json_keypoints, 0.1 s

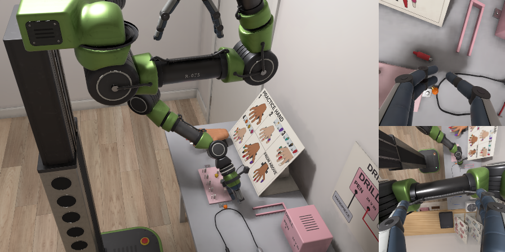R 277 -199 1628, 0 0 -100, 100 0 0, 126, tips 0 -75 146, 12 74 147, -12 74 147. L 526 -105 830, 29 -10 -95, 18 -97 16, 14, tips 0 16 145, 12 -16 147, -12 -15 146. Base. Camera 88 -982 2021, 19 74 -65, 98 -22 3
{"right": {"points": [277.0, -198.6, 1747.7, 203.6, -198.6, 1627.9, 349.7, -198.6, 1627.5], "thumb": [0.0, -74.8, 145.6], "index": [11.5, 73.6, 146.7], "middle": [-11.5, 73.6, 146.7]}, "left": {"points": [491.3, -92.5, 944.3, 529.3, -121.5, 832.9, 523.0, -88.2, 827.4], "thumb": [0.0, 16.2, 145.2], "index": [11.5, -15.7, 146.7], "middle": [-11.5, -14.9, 146.2]}, "base": [0.0, 0.0, 0.000]}

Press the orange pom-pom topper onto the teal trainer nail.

{"right": {"points": [276.8, -198.4, 1747.8, 203.3, -198.5, 1628.0, 349.4, -198.5, 1627.5]}, "left": {"points": [483.5, -101.1, 937.1, 521.5, -130.0, 825.7, 515.3, -96.9, 820.2], "thumb": [0.0, 16.4, 145.3], "index": [11.5, -15.8, 147.1], "middle": [-11.5, -14.5, 146.2]}, "base": [0.0, -0.1, 0.000]}
